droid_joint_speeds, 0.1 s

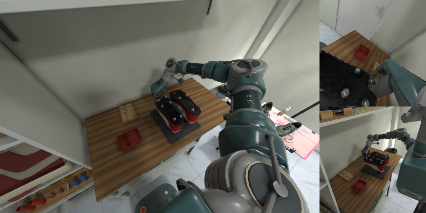R joints 95 60 -110 79 -46 66 98, 538 -275 191, -1 0 -100, 5 100 0, 2, tips 11 34 124, 17 58 125, 7 45 63, -10 43 56, -22 42 51. Torso joints 720. Base. Head -30 49. Camera 121 -44 679, 57 -33 -76, -50 -87 0

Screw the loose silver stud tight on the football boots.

[0.00, 0.00, 0.00, 0.00, 0.00, 0.00, 0.00, 1.00, 0.000, 0.000, 0.000, 0.000, 0.000, 0.000, 0.000, 0.000, 0.000, 0.000, 0.000, 0.000, 0.000, 0.000, 0.000, 0.000, 0.000, 0.000, 0.00, 0.00, 0.00]
